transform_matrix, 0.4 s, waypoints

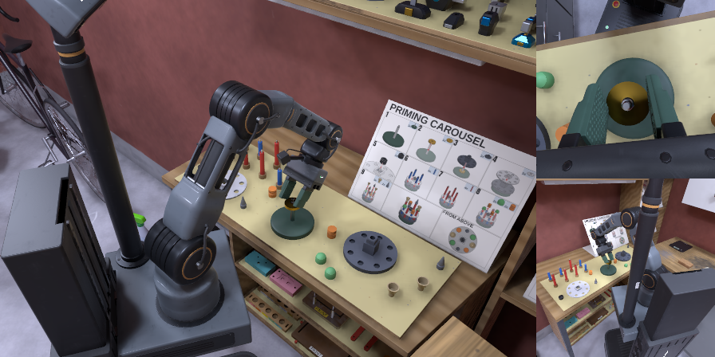R 362 179 105, -54 -33 -77, -52 86 0, 40. Base. Camera 79 -675 922, 19 74 -64, 97 -26 -2
matrix: -0.661 -0.516 -0.545 0.362 -0.400 0.856 -0.326 0.179 0.635 0.002 -0.773 0.105; gripper: 0.040
base: 0.000 0.000 0.000

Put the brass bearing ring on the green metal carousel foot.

matrix: -0.665 -0.516 -0.540 0.363 -0.400 0.856 -0.327 0.180 0.631 -0.001 -0.776 0.070; gripper: 0.029
